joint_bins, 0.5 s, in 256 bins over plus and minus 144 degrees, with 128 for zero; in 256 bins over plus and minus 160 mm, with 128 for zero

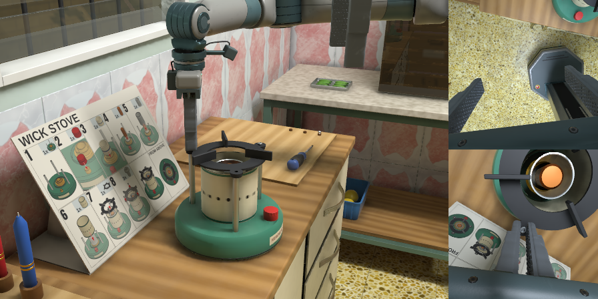R joints 86 12 -87 73 85 -91 -124, 695 -20 1051, 0 0 -100, -8 100 0, 10. L joints 122 55 -88 123 -59 103 -108, 436 274 1318, 0 0 -100, 0 -100 0, 128. Torso joints 826. Base. Camera 563 993 1455, 6 -92 -38, -100 -6 0

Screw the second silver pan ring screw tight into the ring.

127 128 129 128 127 127 170 13 128 128 128 128 128 128 128 255 128 128 128 128
